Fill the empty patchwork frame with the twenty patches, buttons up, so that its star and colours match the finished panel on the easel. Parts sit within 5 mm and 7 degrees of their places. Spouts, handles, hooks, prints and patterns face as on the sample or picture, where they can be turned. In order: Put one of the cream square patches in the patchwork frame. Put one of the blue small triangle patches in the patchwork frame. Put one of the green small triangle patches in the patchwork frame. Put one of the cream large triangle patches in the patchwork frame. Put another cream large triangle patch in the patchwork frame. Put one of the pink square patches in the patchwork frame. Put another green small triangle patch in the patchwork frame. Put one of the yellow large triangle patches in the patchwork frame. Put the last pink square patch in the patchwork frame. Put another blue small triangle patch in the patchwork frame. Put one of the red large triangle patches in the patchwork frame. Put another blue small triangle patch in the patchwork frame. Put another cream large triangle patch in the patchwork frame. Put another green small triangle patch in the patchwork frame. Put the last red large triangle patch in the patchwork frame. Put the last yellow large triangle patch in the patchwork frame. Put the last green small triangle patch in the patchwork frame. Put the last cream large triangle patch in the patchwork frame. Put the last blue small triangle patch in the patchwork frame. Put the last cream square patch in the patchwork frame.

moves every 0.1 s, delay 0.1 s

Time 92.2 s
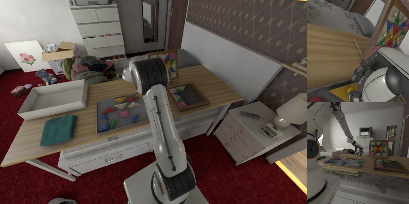C546 R475664444502600504545495589022t522545677i534588678m509588678r486557593l470555584e497549326

hold
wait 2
R502499499
hold
hold
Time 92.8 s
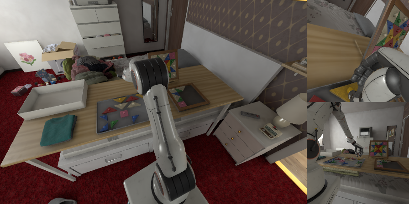C546 R476664444502600504544496589022t522545677i534588678m509588678r486557593l470555584e497549325

hold
R501504500
R501510500t500502500i500498500m500498500
R501514499t500504499i500499500m500499500
R501514499t500502500i500498500m500499500
